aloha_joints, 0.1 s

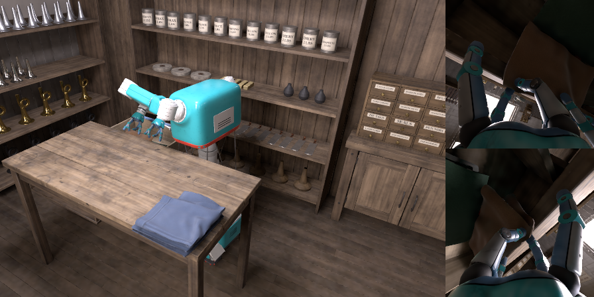R joints 67 9 -72 101 60 -49 13, 291 200 792, -9 74 -67, 11 68 73, 1, tips 0 6 119, 76 0 122, 0 20 122, -77 0 122. L joints 103 25 -115 84 -81 98 -21, 455 223 795, -9 74 -67, -10 -67 -73, 2, tips 0 -3 120, 75 0 122, 0 -18 121, -75 0 122. Torso joints 335. Base. Camera -1118 1395 1774, 50 -70 -50, -80 -60 3
[1.802, 0.429, -2.015, 1.466, -1.419, 1.716, -0.363, 0.02, 0.000, -0.003, 0.120, 0.075, 0.000, 0.122, 0.000, -0.018, 0.121, -0.075, 0.000, 0.122, 1.166, 0.165, -1.260, 1.755, 1.048, -0.859, 0.235, 0.01, 0.000, 0.006, 0.119, 0.076, 0.000, 0.122, 0.000, 0.020, 0.122, -0.077, 0.000, 0.122, 0.335, 0.000, 0.000, 0.000]

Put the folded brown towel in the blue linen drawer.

[1.783, 0.414, -2.008, 1.446, -1.424, 1.696, -0.362, 0.00, 0.000, -0.021, 0.104, 0.075, 0.000, 0.122, 0.000, 0.012, 0.101, -0.075, 0.000, 0.122, 1.158, 0.179, -1.276, 1.760, 1.043, -0.865, 0.231, 0.00, 0.000, 0.023, 0.103, 0.076, 0.000, 0.121, 0.000, -0.012, 0.100, -0.075, 0.000, 0.122, 0.335, 0.000, 0.000, 0.001]
